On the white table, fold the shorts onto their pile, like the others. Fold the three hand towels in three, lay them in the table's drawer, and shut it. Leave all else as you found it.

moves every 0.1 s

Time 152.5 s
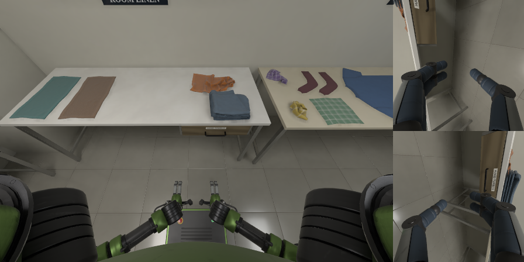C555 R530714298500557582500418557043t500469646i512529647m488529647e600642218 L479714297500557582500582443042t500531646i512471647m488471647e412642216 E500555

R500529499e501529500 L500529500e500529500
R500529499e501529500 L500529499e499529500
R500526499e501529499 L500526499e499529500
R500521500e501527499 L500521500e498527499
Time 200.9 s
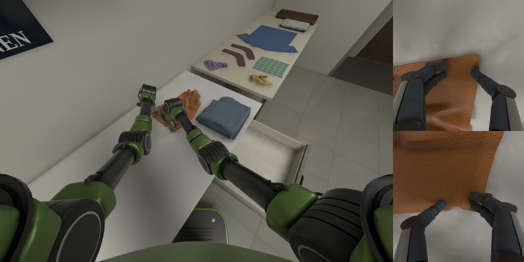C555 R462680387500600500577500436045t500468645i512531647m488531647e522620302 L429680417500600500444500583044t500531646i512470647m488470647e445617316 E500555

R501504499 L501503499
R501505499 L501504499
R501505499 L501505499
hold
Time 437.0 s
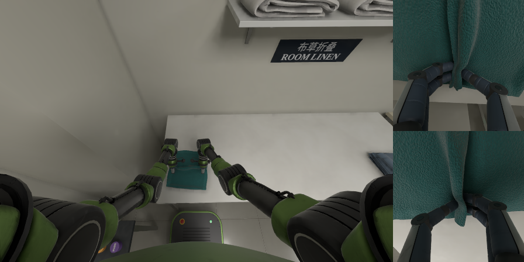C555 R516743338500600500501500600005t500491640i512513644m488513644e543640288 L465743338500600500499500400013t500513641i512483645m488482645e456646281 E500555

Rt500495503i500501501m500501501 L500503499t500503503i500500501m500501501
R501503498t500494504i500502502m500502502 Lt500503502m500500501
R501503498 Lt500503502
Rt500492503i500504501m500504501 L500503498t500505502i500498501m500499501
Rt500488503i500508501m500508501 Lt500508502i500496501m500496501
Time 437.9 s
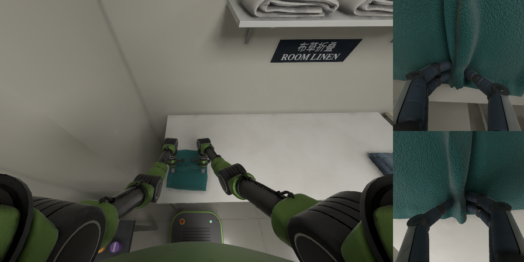C555 R516743338500600500501500600025t500480644i512522646m488522646e543640289 L465743339500600500499500400024t500519644i512478646m488478646e456646281 E500555

Rt500488503i500505501m500506501 Lt500511502m500495501
Rt500494502i500502501m500502501 L499503497t500505501i500498500m500498500
R501503497t500506499i500494499m500494499 Lt500496499i500504499m500504499
Rt500518494i500485496m500485496 Lt500488497i500510498m500510498
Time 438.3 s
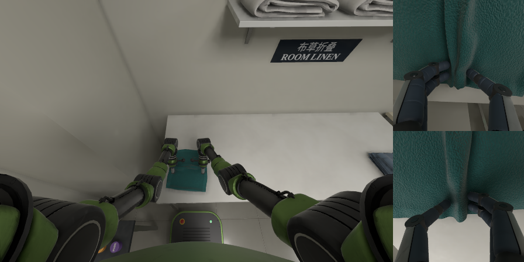C555 R516743338500600499501501600031t500477645i512525647m488525647e543640289 L465743339500600500499500400029t500522644i512476646m488476646e456646281 E500555

Rt500527488i500478492m500478492 L500502498t500480493i500516495m500516495
Rt500524489i500480493m500480493 L500502499t500476489i500520493m500520493
Rt500514494i500487496m500487496 Lt500481491m500517494
Rt500507499i500493499m500492499 L500502499t500487495i500511497m500513496
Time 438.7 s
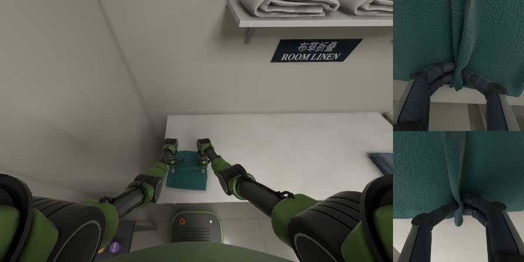C555 R517743338500600499501501600001t500493639i512511643m488511643e543640288 L465743338500600500499500400008t500511641i512486644m488485644e456646280 E500555

R501502498t500503501i500497500m500496500 Lt500490497i500507498m500509498
Rt500500501i500499500m500498500 Lt500493498i500505499m500507498
Rt500498502i500499501m500499501 Lt500496499i500503499m500505499
Rt500496503i500500501m500500501 L500503499t500498500i500501500m500503500
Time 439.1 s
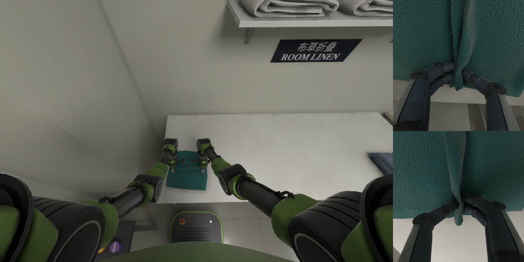C555 R516743338500600500501500600003t500493641i512513645m488512645e543640288 L465743339500600500499500400010t500512642i512485645m488485645e456646281 E500555

R500503498t500495503i500501501m500501501 Lt500500501i500500501m500501500
Lt500499501m500503500
Rt500495503m500501501 Lt500492498i500507498m500508498
R501503498t500492503i500503501m500503501 Lt500485493i500513495m500514495
Rt500499501i500498499m500497499 L500503498t500477487i500520491m500521491
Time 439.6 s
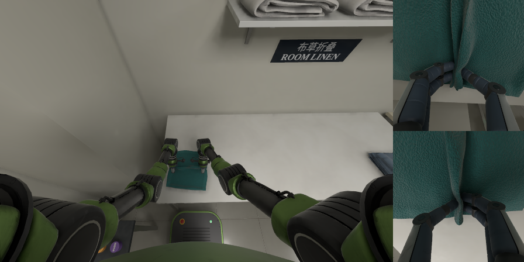C555 R516743338500600500501500600006t500491642i512513645m488513646e543640289 L465743339500600500499500400009t500512643i512485645m488485645e456646281 E500555

Rt500506498i500492498m500492497 Lt500477487i500520492m500522491
Rt500512495i500488496m500488495 Li500519492
R501502498t500515493i500486494m500485494
R501502498t500520489i500482492m500481492
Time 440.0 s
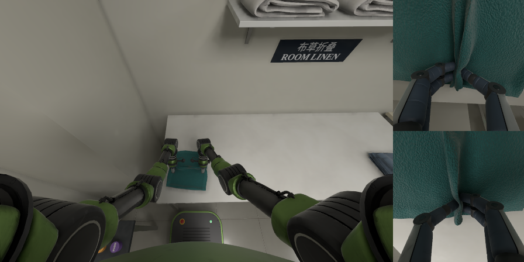C555 R516743338500600499501501600000t500493641i512510644m488510644e543640289 L465743339500600500499500400007t500511642i512487644m488486645e456646281 E500555

Rt500521488i500482491m500481491
Ri500481491m500481491
R501503498
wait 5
R501502498
hold
hold
hold
R501499498502500500500 L499499498501500500500
R501495497504500500500 L499495497504500500500
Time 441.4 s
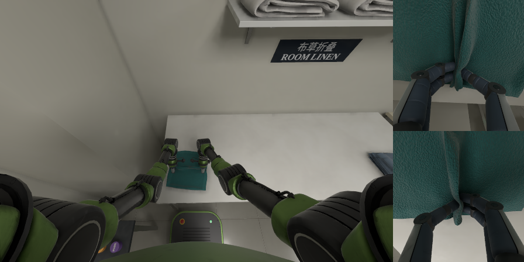C555 R516743338500600500501500600000t500494641i512509644m488510644e543640288 L465743338500600500499500400007t500511642i512487644m488486645e456646281 E500555

R501488495508499500500 L499488495507500500500
R501482494511499501500 L499481494511500500500t500477487
R501475494514499501500 L499474494514500500500
R502470494517500501500 L499470495516500500500
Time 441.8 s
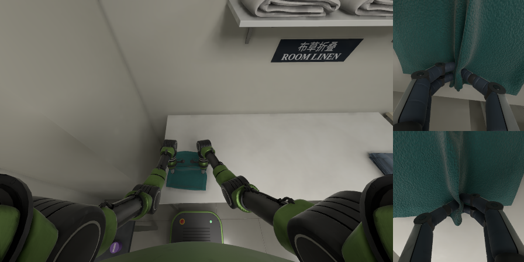C555 R516739336499600510500490600000t500494641i512509644m488509644e547647275 L465739337500600510499510400007t500511642i512487645m488486645e454650268 E500555

R502468496518500500500 L500468496517500500500
R502468498519500500500m500481491 L500468499518500501500
R501469500519500500500 L500469500519500501500i500519491
R501469501519500501500 L500469502519500501500
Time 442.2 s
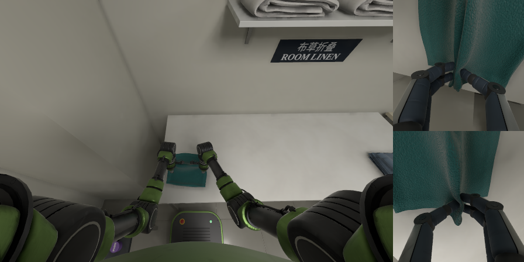C555 R517729337499596529500471596000t500494641i512510645m488509645e552652261 L465729338499596528499528404006t500510642i512487645m488486646e453653255 E500555

R501467502518500501500 L500467502519500501500t500478488m500521490
R501465501518500501500 L500465502518500500500
R501463502517500501500 L500462502517500500500
R501461502517500500500 L499460502517500500500i500520491m500522490
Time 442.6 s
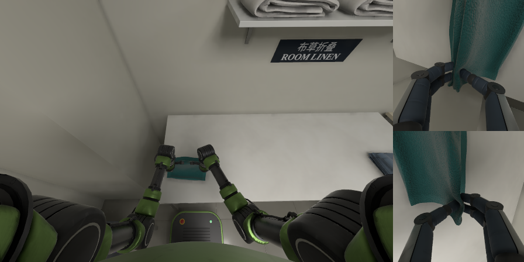C555 R517718338498588547501453589000t500494641i512510645m488509645e557654251 L465718339499589546499546411006t500509641i512486645m488485646e451654244 E500555

R501459502516500500500 L499459502517500501500
R501458501516500500500 L499458501516500501500
R501458500514501501500 L500458500514500501500i500521490
R501458499513500501500 L500457500512500500500
